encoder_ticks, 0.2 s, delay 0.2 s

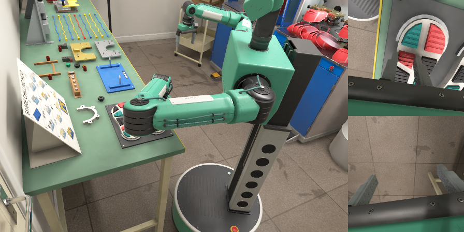R joints 105 104 -92 124 94 -102 -110, 344 -532 1053, 0 1 -100, 75 66 1, 110. L joints 91 24 -106 120 -99 76 41, 425 37 898, 1 0 -100, 83 56 1, 28. Torso joints 643. Base. Camera 336 979 1700, 1 -77 -63, -99 -9 9
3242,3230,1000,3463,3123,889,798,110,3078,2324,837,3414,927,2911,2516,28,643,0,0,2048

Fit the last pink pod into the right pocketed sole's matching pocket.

3242,3229,1000,3463,3123,889,798,110,3076,2325,835,3413,924,2909,2515,43,643,0,0,2048
